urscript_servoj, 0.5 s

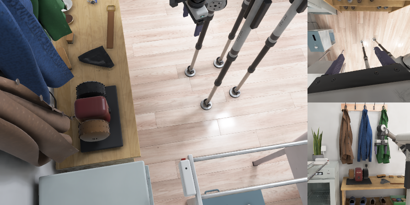R joints 28 115 -45 113 -46 115 -76, 472 184 1263, 0 0 -100, 2 -100 0, 92. Torso joints 658. Camera 877 770 2147, -15 -34 -93, -93 36 1
servoj([0.4925, 2.0010, -0.7938, 1.9717, -0.7969, 2.0067, -1.3274])
rq_move(42)
set_torso([0.658])

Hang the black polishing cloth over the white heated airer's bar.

servoj([0.7803, 1.9133, -0.9646, 2.0772, -0.9432, 1.8895, -1.6905])
rq_move(67)
